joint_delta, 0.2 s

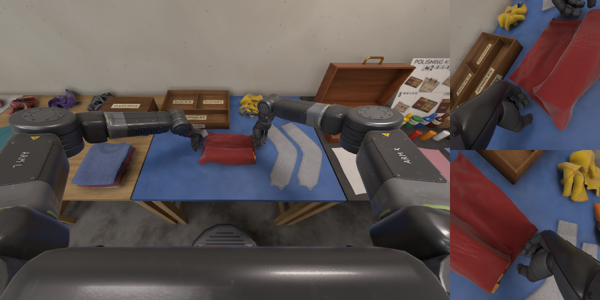R joints 79 24 -103 63 88 -69 39, 511 -158 31, -59 -2 -81, 81 2 -59, 20, tips 15 31 125, 21 63 125, 4 69 127, -13 63 122, -28 65 109. L joints 81 34 -109 87 66 -48 41, 502 135 27, -22 11 -97, -88 40 25, 17, tips 15 -31 124, 21 -63 125, 4 -63 125, -13 -63 121, -28 -65 110. Torso joints 362. Base. Head 0 54. Camera 69 0 623, 57 0 -82, 0 -100 0

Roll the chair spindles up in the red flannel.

R528531475569463546558497t500500500i500500500m500494499r500500500l499499500 L506516508516478495543499t500500500m500500500r500500500l500500500 B500500500
